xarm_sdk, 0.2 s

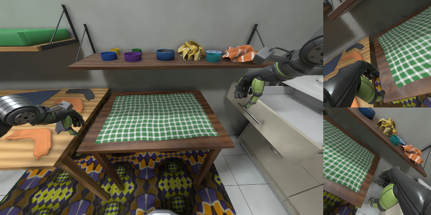R 442 -303 1019, -1 0 -100, 100 -1 -1, 45, tips 15 17 124, 21 77 125, 4 77 125, -12 77 122, -27 79 110. L 436 382 862, 0 -10 -99, -97 -23 3, 46, tips 15 -16 124, 21 -77 126, 4 -76 125, -12 -77 122, -28 -80 109. Base. Head 0 38. Camera 107 0 1244, 79 0 -62, 0 -100 0
right.set_servo_cartesian([441.7, -303.3, 1019.3, -179.4, 0.1, 89.5])
right.set_gripper_position(397)
right.move_thumb(15.3, 17.1, 124.3)
right.move_index(21.0, 76.9, 125.3)
right.move_middle(4.1, 77.0, 125.5)
right.move_ring(-12.4, 77.4, 121.8)
right.move_little(-27.5, 79.5, 109.6)
left.set_servo_cartesian([435.8, 382.1, 862.3, 178.3, -5.8, -76.3])
left.set_gripper_position(403)
left.move_thumb(15.1, -16.4, 124.1)
left.move_index(21.4, -77.3, 125.6)
left.move_middle(3.5, -76.5, 125.3)
left.move_ring(-12.2, -77.4, 121.6)
left.move_little(-27.6, -79.6, 109.1)
base.move(0.0, 0.0, 0.0)
head.move(0.1, 38.1)

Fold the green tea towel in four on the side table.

right.set_servo_cartesian([441.4, -303.2, 1019.8, -179.4, 0.1, 89.5])
right.set_gripper_position(402)
right.move_index(20.9, 77.0, 125.2)
right.move_middle(4.0, 77.6, 125.4)
right.move_ring(-12.5, 78.0, 121.7)
right.move_little(-27.3, 79.9, 109.5)
left.set_servo_cartesian([444.1, 366.5, 857.4, 178.4, -5.3, -78.3])
left.move_thumb(15.2, -15.9, 124.4)
left.move_index(21.3, -77.3, 125.6)
left.move_middle(3.6, -76.5, 125.3)
left.move_ring(-12.1, -76.8, 121.5)
left.move_little(-27.1, -78.9, 109.3)
head.move(0.1, 37.9)
